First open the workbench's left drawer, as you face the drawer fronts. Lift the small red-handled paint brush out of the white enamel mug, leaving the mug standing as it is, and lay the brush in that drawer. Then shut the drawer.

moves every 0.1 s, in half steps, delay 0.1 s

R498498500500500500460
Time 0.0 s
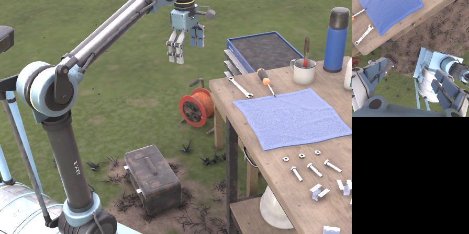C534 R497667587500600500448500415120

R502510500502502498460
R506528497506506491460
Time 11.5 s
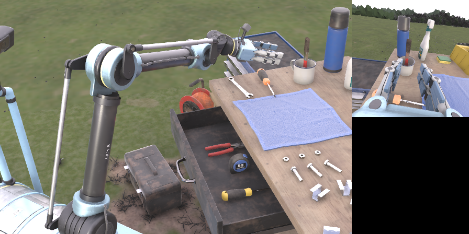C534 R581702651593531521520507402050

R538496531489494494500
R519498515
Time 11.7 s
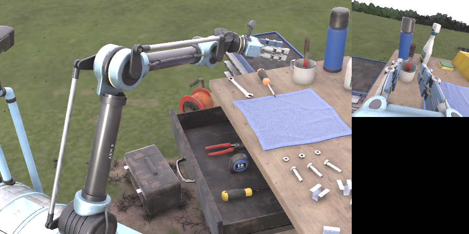C534 R587701655593530522523501403050

R507500507500498498500
hold
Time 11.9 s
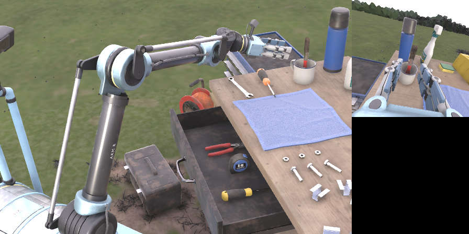C534 R589701656593530522524500403050

hold
hold
hold
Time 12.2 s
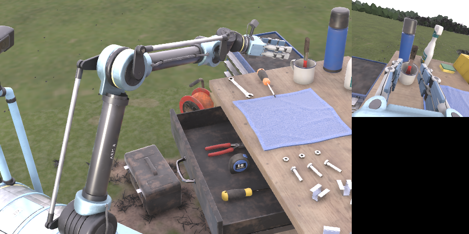C534 R589701656593529523524500403050

R498500498
hold
hold
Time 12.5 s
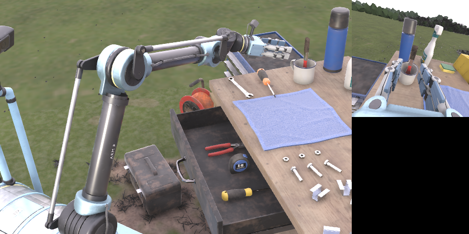C534 R589701656593529523524500403050

hold
R515504505
R534512508
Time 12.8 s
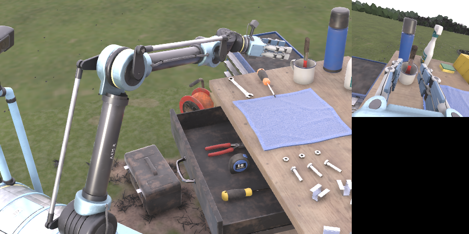C534 R589701656593529523524500403050

R553518511498500500500
R559520513
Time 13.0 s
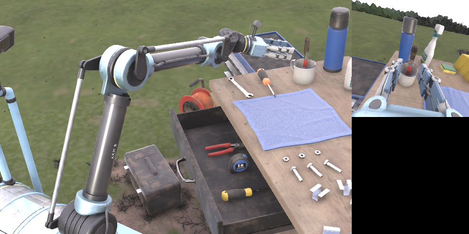C534 R593703656593529523524500403050

R556520516
R547516512
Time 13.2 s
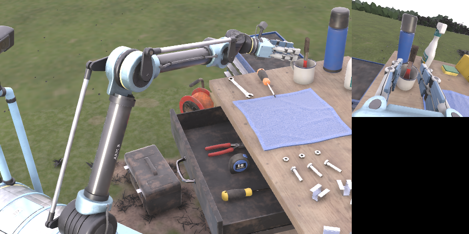C534 R601706658593530523524499403050

R538512509
R532510510
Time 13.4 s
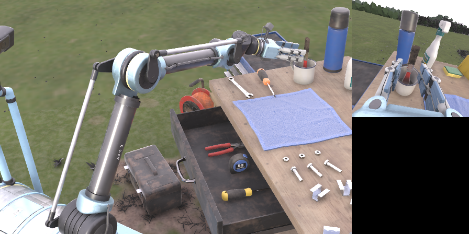C534 R606708659593530523524500403050

R528508509500500500500
R524508508
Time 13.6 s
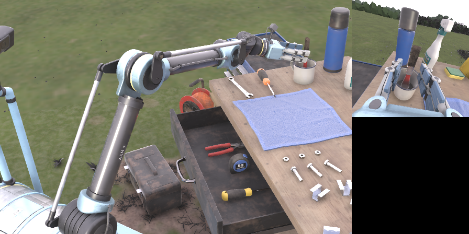C534 R608708660593530523524499403050

R513504504
R503500504
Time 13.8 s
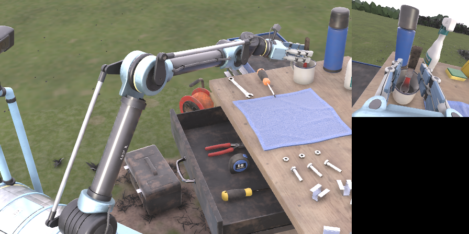C534 R611709660593530523524500403050

hold
hold
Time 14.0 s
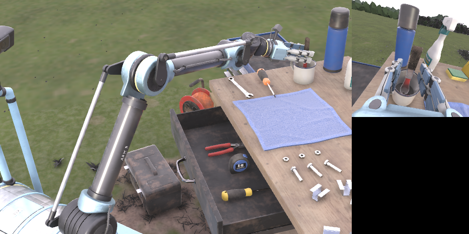C534 R612710661593530523524500403050

R498498500500500500460
R498498500500500500460
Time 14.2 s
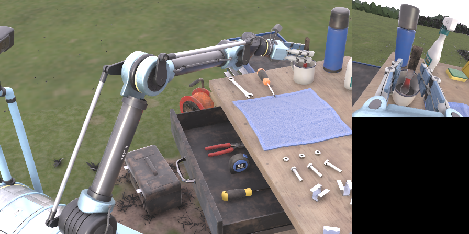C534 R612710661593530523524500403049

R498498500500500500460
R498500500500500500467
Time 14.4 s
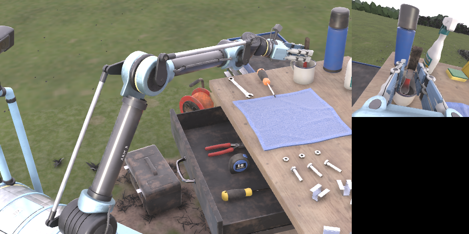C534 R612710661593530523524500403020

hold
hold
R498496502
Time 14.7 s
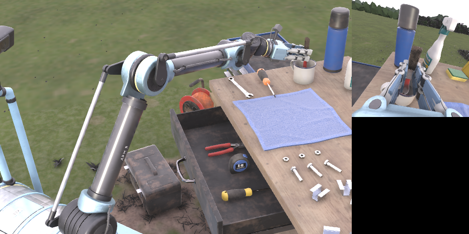C534 R612710660593530523524500403018

R498478502
R496456503
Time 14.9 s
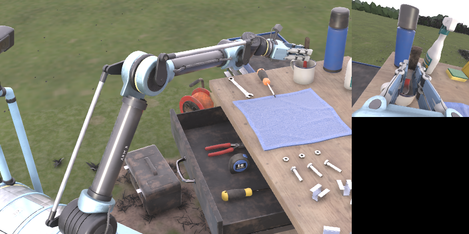C534 R612709661593530523524500403018

R496436501
R498422502
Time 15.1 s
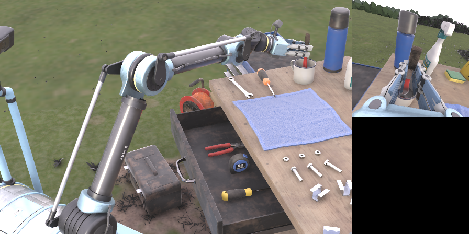C534 R612704661592531523524500403018

R498408500
R496402499
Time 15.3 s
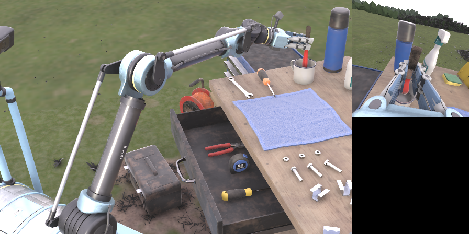C534 R612692661592531523524500403018

R486406488500502500500
R473420475503504504500
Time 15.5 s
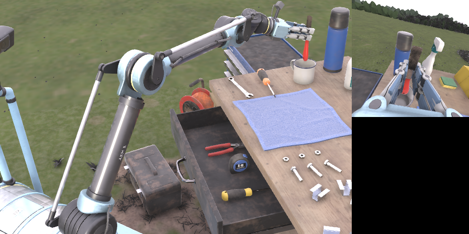C534 R612685660592531523524500403018

R457450457508512511500
R447484443514520520500
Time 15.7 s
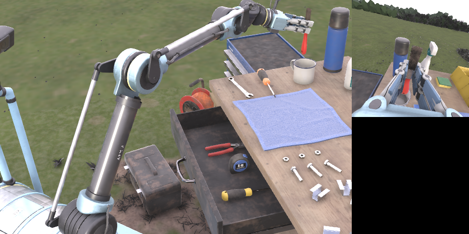C534 R607677655592534520520503402018

R437512432515524524500
R429526424515524526500
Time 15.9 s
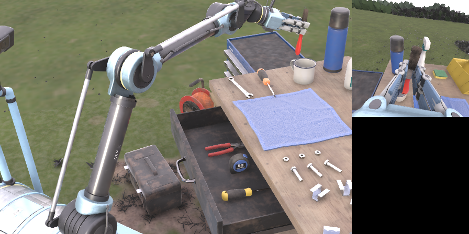C534 R603677650591539516514509401018

R425534423515524528500
R425536423515524528500
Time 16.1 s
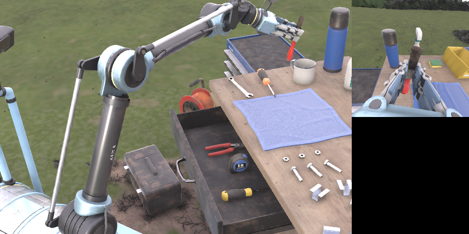C534 R595680642588546511504515401018

R425534423515524528500
R424534421513524528500
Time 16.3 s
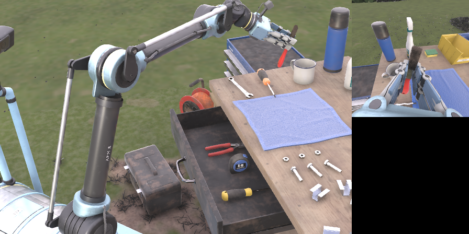C534 R587684633584554507494521402018

R424534421513526528500
R424534421515526528500
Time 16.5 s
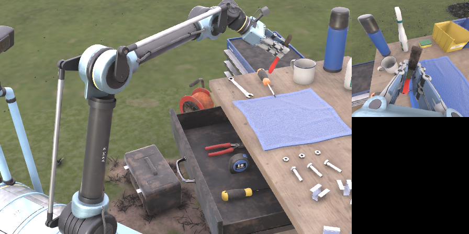C534 R580687625579562503484525405018

R424534421516524530500
R424534421516524530500
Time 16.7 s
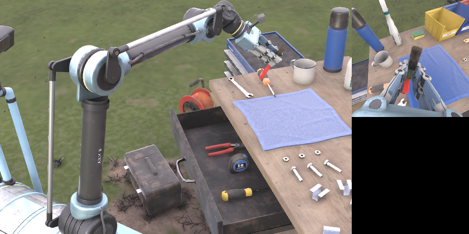C534 R570692614571571499470529409018

R425534423515524528500
R425534423515524528500
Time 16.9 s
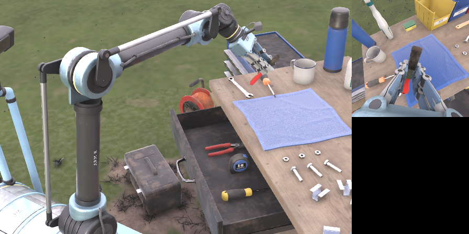C534 R562695606564577498460531414018

R425534423513524528500
R425534423513524528500
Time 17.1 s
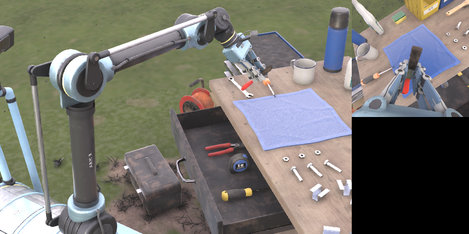C534 R556698600558582498452532418018

R425536424515526528500
R427540426515526528500
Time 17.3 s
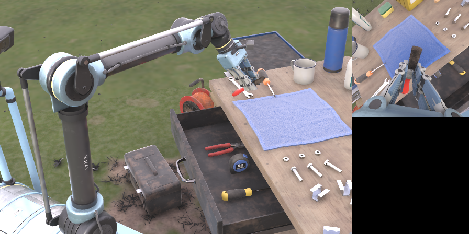C534 R549702591549587498442531425018

R432546429515524528500
R433552435515524528500
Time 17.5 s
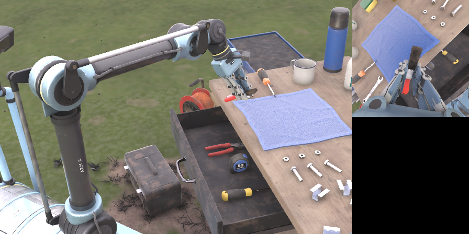C534 R540707582538592499431529434018

R438556438515524528500
R442562442513524528500
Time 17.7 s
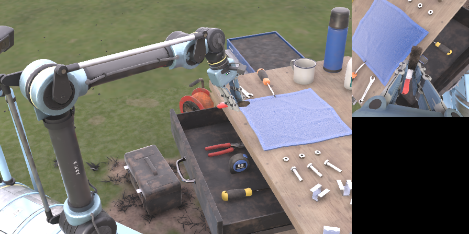C534 R533713575530596502423525442018

R445568445513524528500
R448572451515524528500
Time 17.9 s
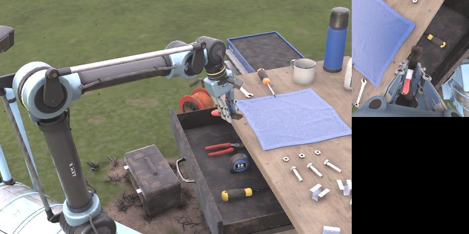C534 R527721569520598505416520450018

R453578454515524528500
R455584457515524526500
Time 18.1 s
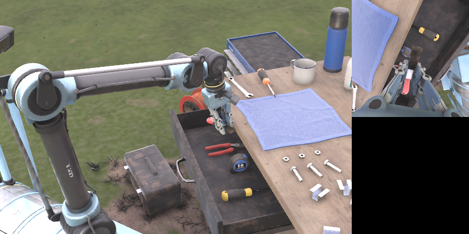C534 R523729564511599510410514459018

R460586463515522526500
R466582468513520524500
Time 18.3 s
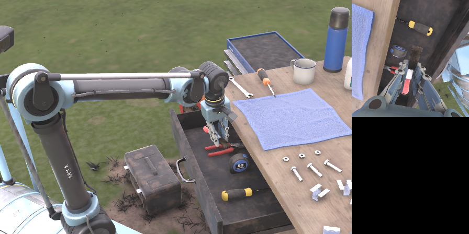C534 R519736561506599513407510465018

R476566478510516519500
R483544485506512513500
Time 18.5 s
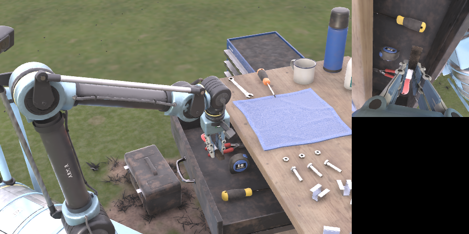C534 R516745557498598518404503472018

R491520494
hold
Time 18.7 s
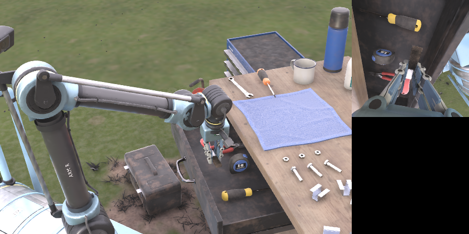C534 R515749556495598520403500476018

hold
hold
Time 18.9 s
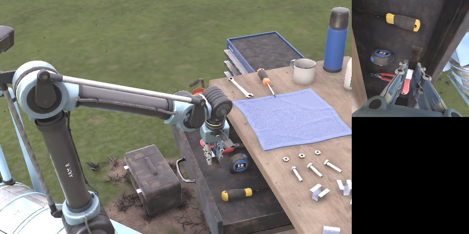C534 R515749556495598520403500476018

R498522502
R498546502
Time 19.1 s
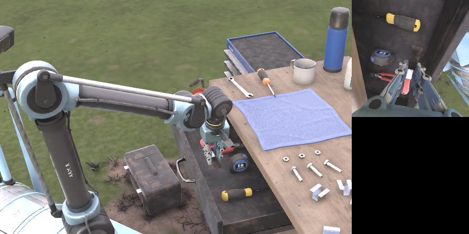C534 R515751556495598520403500476018

R500566500
R498572500
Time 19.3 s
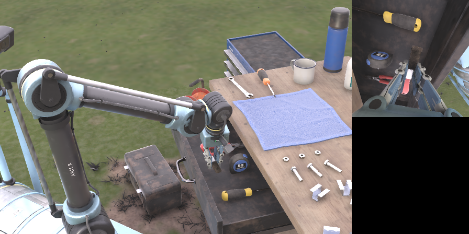C534 R515758556495598520403500476018

R498564500
R498548502
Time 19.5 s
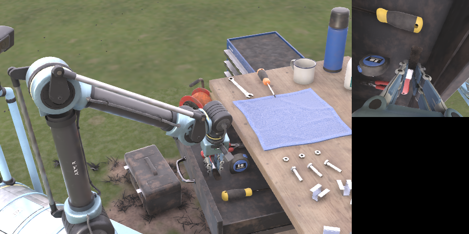C534 R515764556495598520403500476018

R498534500
R498524500
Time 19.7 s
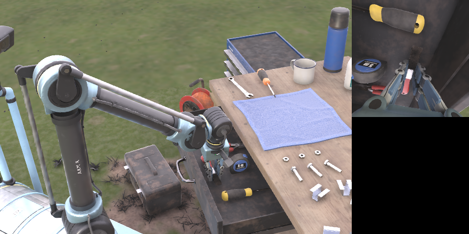C534 R515769556495598520403500476018

R498512500
R500502502500500500518
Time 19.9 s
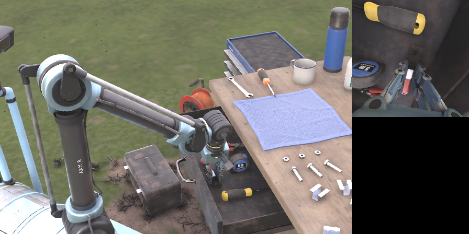C534 R515771556495598520403500476018

hold
hold
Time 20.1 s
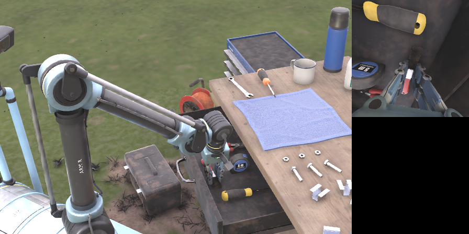C534 R515771556495598520403500476024

hold
hold
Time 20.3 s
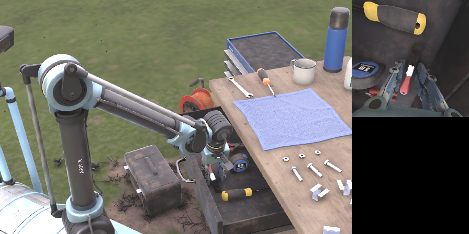C534 R515771556495598520403500476036

hold
R498476502
R498452502
R494426501499500494500
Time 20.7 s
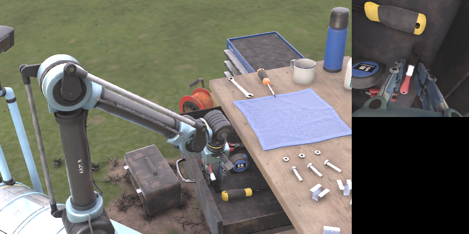C534 R515770556495598520403500476036

R490410500500502490500
R482398499501502484500
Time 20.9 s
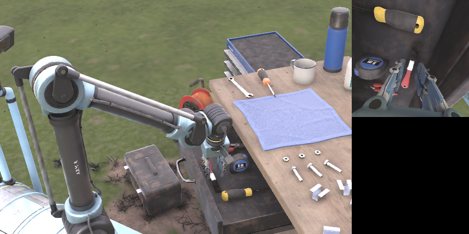C534 R514760556497598520403502476036

R477398498502502477464
R457414496501502471500
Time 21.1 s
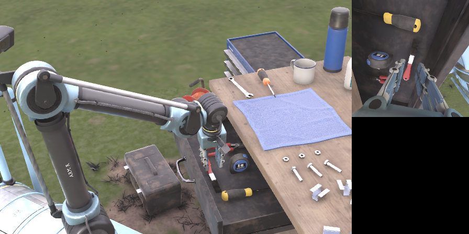C534 R513749556504598520403509477036

R438434495500504467500
R418462495502504467500
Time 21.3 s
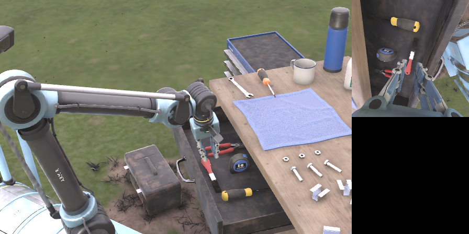C534 R510742555511597520404516477017

R407486493502504467500
R407498493502502467500
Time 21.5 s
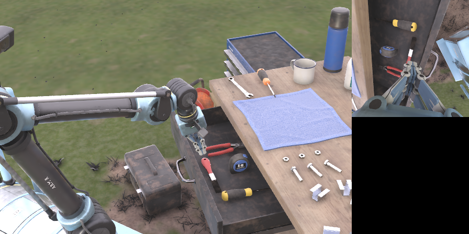C534 R502737555523595520406527479000

R413502494501502471500
R420502495502502475500
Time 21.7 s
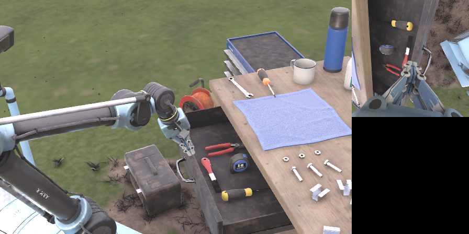C534 R492737554535592520410539480000

R430508497502502477500
R440514497500502480500
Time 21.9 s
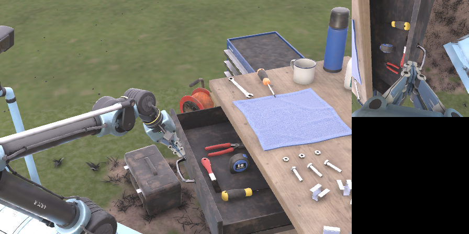C534 R483737553544588520414547481000

R445518500500502480500
R453534501502502477500
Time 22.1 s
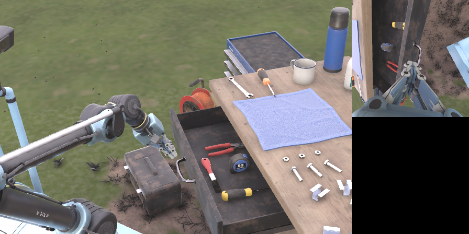C534 R476738552553583519419556482000

R465566500501502471500
R480582504501502471500
